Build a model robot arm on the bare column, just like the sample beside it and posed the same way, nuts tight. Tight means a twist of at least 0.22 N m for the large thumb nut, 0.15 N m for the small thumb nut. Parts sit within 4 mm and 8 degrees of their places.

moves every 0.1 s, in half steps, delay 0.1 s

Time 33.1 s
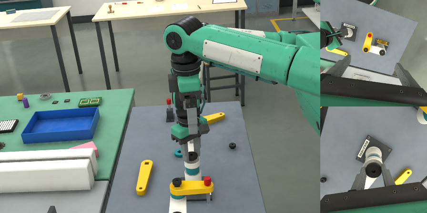C529 R507692510500600500408500462036e529621599 L505628459500600500504500400110e582587409

R503498503501616499500e506478489
R503498503501616499500
R503498503501618499500
R503498503500618497500
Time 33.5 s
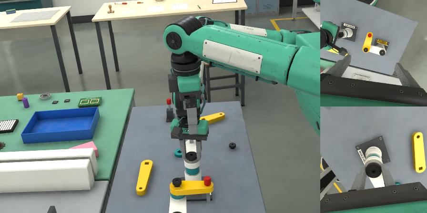C529 R507692510500600501412500547036e530616598 L505628459500600500504500400110e582587409

R503498503500620497500
R503498503501618499500e510474487
R501498501500618500500
R501498501500616500500
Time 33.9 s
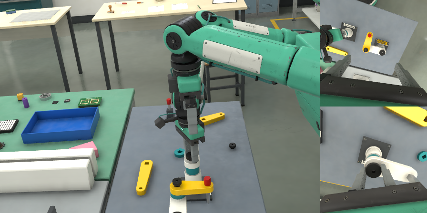C529 R507692510501600501482500598036e532610595 L505628459500600500504500400110e582587409

R501498501500618500500
R500496503500616500500
R500496503500616500500e516466479
R500496503500618500500
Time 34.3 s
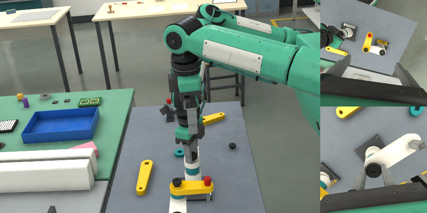C529 R507692510501600500566499575036e535603592 L505627459500600500504500400110e582587409

R501496501501610501500
R501496504501568501500
R501496504500524500500
hold
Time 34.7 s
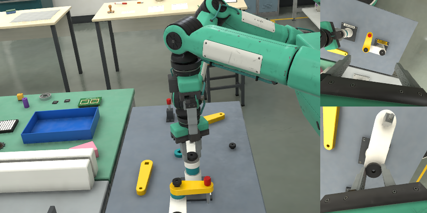C529 R507692510501600500595499531036e538598589 L505628459500600500504500400110e582587409

hold
R503496503500500500513
hold
R501498501500498500500
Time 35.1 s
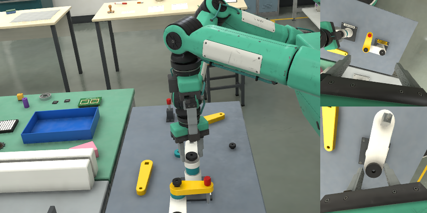C529 R507692510501600500595499531049e538598589 L505627460500600500504500400110e582587409

hold
R501498501500492500500
R503498503500450500500
R503498503500406500500
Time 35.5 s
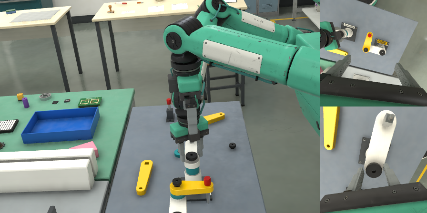C529 R507692510501600500589499546049e537599590 L505627459500600500504500400110e582587409

R503500503500386500500
R503500503499382501500
R503498503499382501500
R501498501500382500500
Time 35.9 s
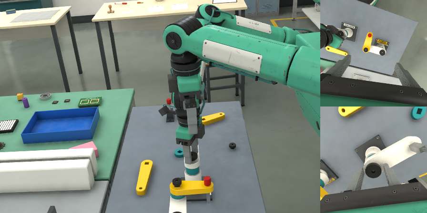C529 R507692510501600500520500598049e533607595 L505628459500600500504500400110e582587409

R501498501500384500500e489532505
R503498503500382500500
R503498503499382501500
R503498503497382500500
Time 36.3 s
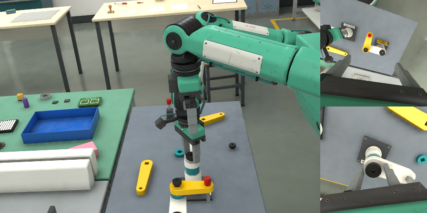C529 R507692510501600501436500577049e531614597 L505627459500600500504500400110e582587409

R503498503500382500500e491526503
R501500501500382500500
R501498501500382500500
R501498501500382500500
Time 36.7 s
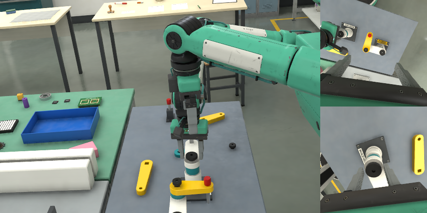C529 R507692510501600501400501499049e529619598 L505627459500600500504500400110e582587409

R503498503499382501500e494520503
R503500503499384499500
R503498503500384500500
R501498501500384500500
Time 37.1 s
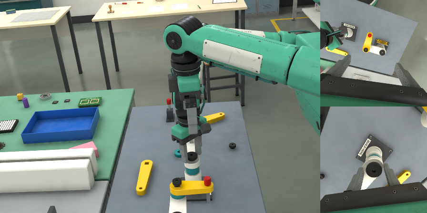C529 R507692510500600501438501421049e528624600 L505627459500600500504500400110e582587409

R501498501500382500500e497516500
R501500501500382500500
R504498501500382500500
R503498503499392499500
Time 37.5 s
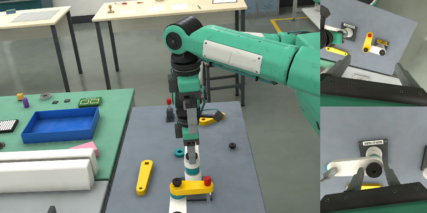C529 R507692510500600501524501403049e527627600 L505628459500600500504500400110e582587409

R503498503499432499500
R501498501
hold
hold
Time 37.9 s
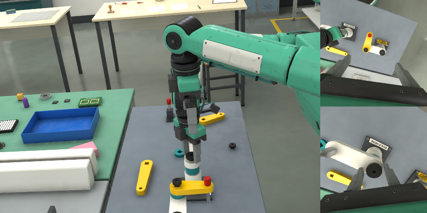C529 R507692510501600501552500414049e527629600 L505627459500600500504500400110e582587409

R501498501500500500460
R501498501499500501460
R503498503499500501460
R501498504500500500490
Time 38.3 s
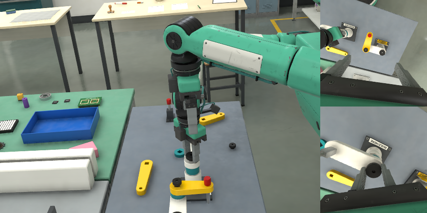C529 R507692510500600500552500414036e527629601 L505628459500600500504500400110e582587409

R501498504500508500490
R501498504501550501490
R501498504501594501500e503484494
R501498504500614500500
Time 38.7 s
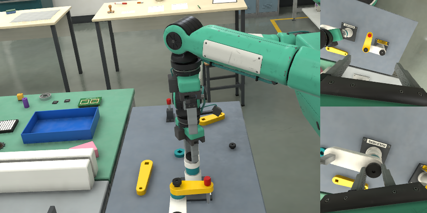C529 R507692510500600500518500402036e527627600 L505628459500600500504500400110e582587409

R501498504501618499500
R501498504503620500500
R501498504503620500500
R501498504503618500500e506476492
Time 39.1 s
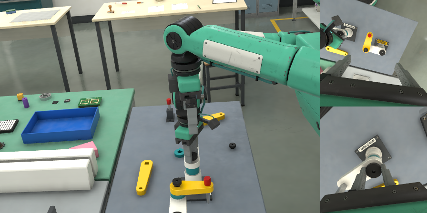C529 R507692510500600500434500425036e528624600 L505627459500600500504500400110e582587409

R501498504503618500500
R503498506501618499500
R503498506501620499500
R503498506501620499500
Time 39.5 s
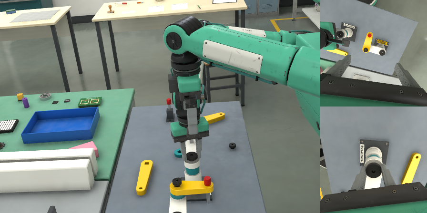C529 R507692510500600500400500505036e529619599 L505628459500600500504500400110e582587409

R503498506501618499500
R504498504501618499500e507476485
R504498504500618497500
R504498504500618497500
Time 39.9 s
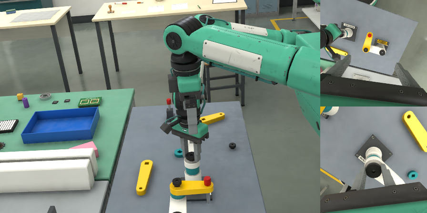C529 R507692510500600500442500581036e531613597 L505628459500600500504500400110e582587409

R503498503500618497500
R503498503500620497500e512472483
R503498503500616500500
R503498503500616500500
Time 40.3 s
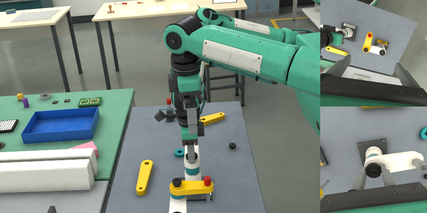C529 R507692510501600500527500596036e534607594 L505627459500600500504500400110e582587409

R503498503500618500500
R503498503500618500500
R503498503500610500500
R503498503500568500500
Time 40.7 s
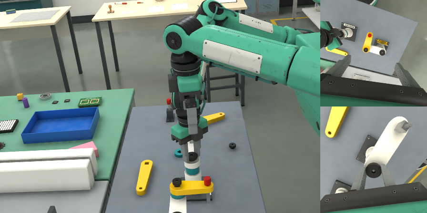C529 R507692510500600500591500541036e537600591 L505627459500600500504500400110e582587409

hold
hold
R503498503500500500500
R503498503500500500513
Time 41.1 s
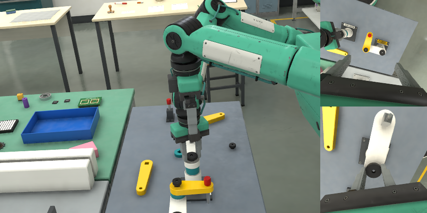C529 R507692510500600500595500531036e538599590 L505628459500600500504500400110e582587409

hold
hold
R501498501
R501498501500492500500
